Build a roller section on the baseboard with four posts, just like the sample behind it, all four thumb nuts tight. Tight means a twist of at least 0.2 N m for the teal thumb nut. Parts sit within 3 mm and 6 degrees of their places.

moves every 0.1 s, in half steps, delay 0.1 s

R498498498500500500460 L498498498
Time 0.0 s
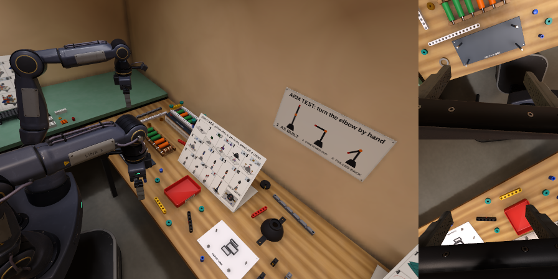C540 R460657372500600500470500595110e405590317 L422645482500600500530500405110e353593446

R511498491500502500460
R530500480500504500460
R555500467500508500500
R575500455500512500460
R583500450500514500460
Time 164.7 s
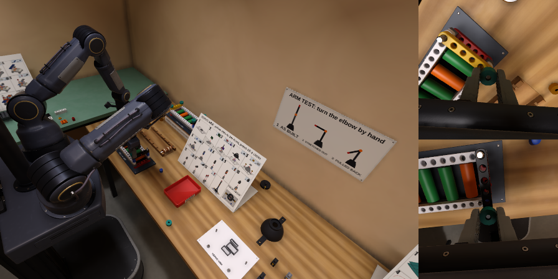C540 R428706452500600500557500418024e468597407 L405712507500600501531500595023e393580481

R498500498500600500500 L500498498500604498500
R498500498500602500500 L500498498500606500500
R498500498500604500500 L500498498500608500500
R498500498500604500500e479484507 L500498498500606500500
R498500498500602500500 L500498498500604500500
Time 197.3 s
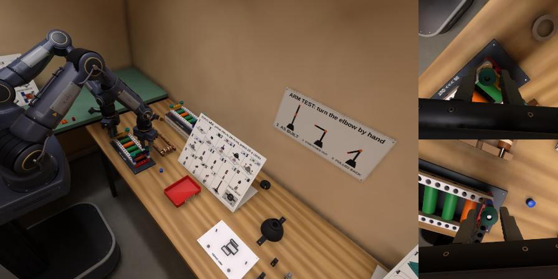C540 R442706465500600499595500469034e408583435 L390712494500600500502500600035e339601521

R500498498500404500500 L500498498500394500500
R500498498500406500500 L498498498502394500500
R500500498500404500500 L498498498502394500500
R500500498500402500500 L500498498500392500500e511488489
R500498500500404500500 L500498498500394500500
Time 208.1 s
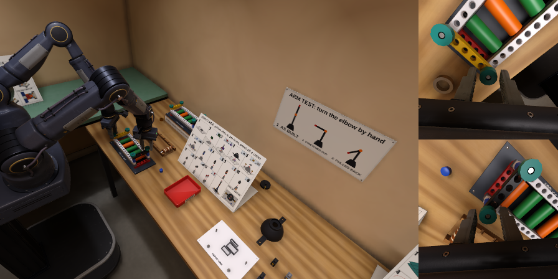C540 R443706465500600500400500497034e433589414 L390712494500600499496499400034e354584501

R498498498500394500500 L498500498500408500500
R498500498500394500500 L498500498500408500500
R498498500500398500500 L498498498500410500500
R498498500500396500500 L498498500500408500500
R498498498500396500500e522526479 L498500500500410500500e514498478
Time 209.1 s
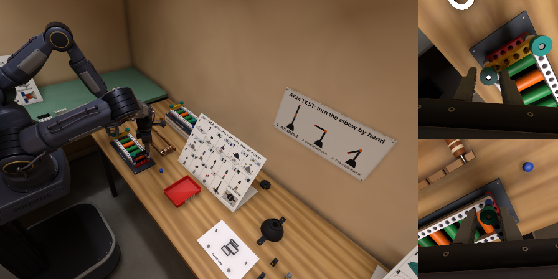C540 R443706465500600499543500410034e444599404 L390712493500600500599500514034e363580484

R498498498500394500500e518530480 L500500500500408500500
R498498500500396500500 L498500498500410500500
R498500500500404500466 L498498498500418500466
R498498500500440500500 L498498500500448500500
R498498498500480500500
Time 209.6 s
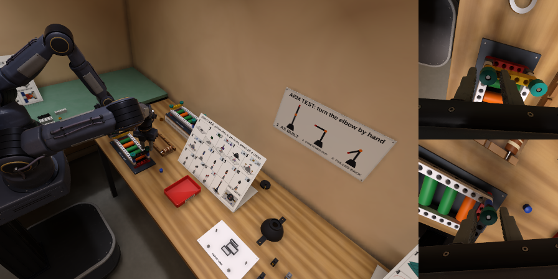C540 R443706465500600499598500481034e447605400 L390712494500600500557500582034e367580476

L498500500500498500500
hold
hold
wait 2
R498498500500546500500e500500500 L498498500500540500500
R498498500502592500500 L498500500500578500500
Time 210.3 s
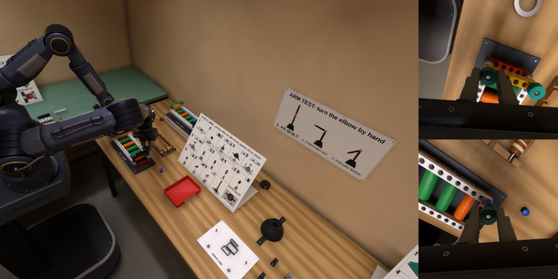C540 R443706465500600499599500485023e447605400 L390712494500600500555500584024e368581475

R498498500502608500500 L498500500500592500500
R498498500500608500500 L498498500500592498500
R498498500500610500500 L498498500500592498500e482502538
R498498500500606500500 L498498500500590500500
R498498500500606500500e489488513 L498498500500590500500
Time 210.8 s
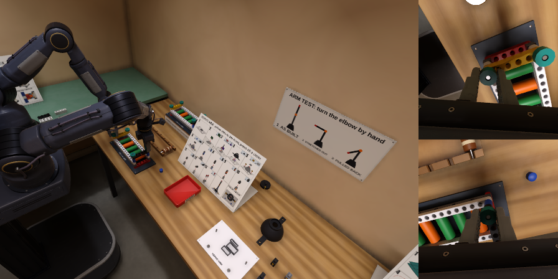C540 R443706465500600500544500410023e445601402 L390712494500600500599500517024e364580483

R498500500502610500500 L498498500500592500500
R498500500502608500500 L498498498500590498500
R498500500500606500500 L498498498500590498500
R498498500500608500500 L498498498500594498500
R498498500500606498500e484484518 L498498498500590500500
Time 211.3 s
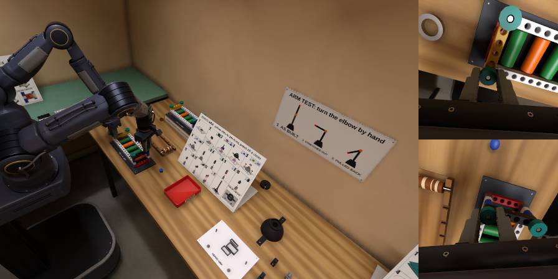C540 R443706465500600500446500416023e441595407 L390712493500600500576500435024e360581491

R498498500500610498500 L498498498500592500500
R498498500500610498500 L498498500500592500500e477514541
R498498500502608500500 L498498500500592500500
R498500500502606500500 L498498500500590500500
R498500500500608498500 L498498500500592500500
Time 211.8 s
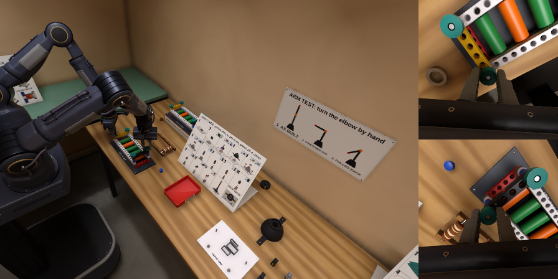C540 R443706465500600500400500501023e436590412 L390712493500600500500500400024e354584500

R498500500500606498500 L498498500500590500500
R498500500500608498500 L498498500500592500500
R498498500500610500500 L498498500500592500500
R498498500500606500500 L498498500500590500500
R498498500500606498500e475492525 L498498500500592500500
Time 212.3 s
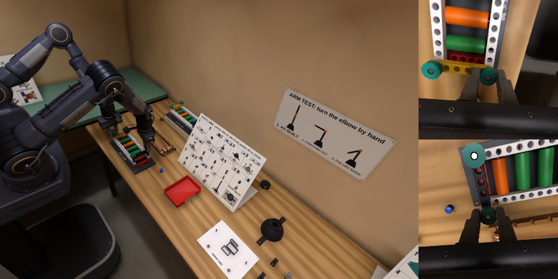C540 R443706465500600500450500587023e428586419 L390712493500600500423500436024e350588508

R498500500500608498500 L498498500500592500500
R498500500500606500500 L498498500500590500500
R498498500500608498500 L498498500500592500500
R498498500500608498500 L498498500500592500500
R498498500500608500500 L498498500500592500500
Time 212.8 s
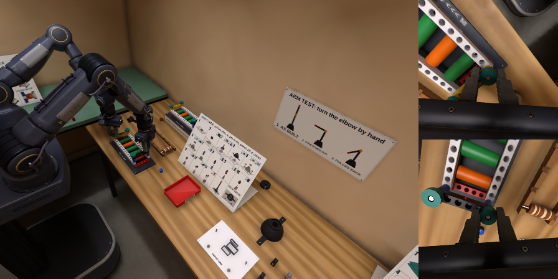C540 R443706465500600500547500588023e420583426 L390712493500600500402500518024e346593513

R498500500500610500500 L498498500500594500500
R498500500500606500500 L496498498500592500500e484522520
R498500500500600500500 L496498498500584500500
R498498500500564498500 L496498498500554500500
R498498498500524498500
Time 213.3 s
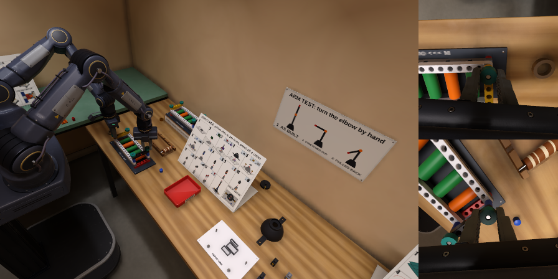C540 R443706465500600500600500508023e411583433 L391712494500600500448500586023e342597518

hold
L496498498500502502500
hold
hold
R498498498500536500500 L494498501500546500500
R498498498500564500500e487506512 L494498501500584500500
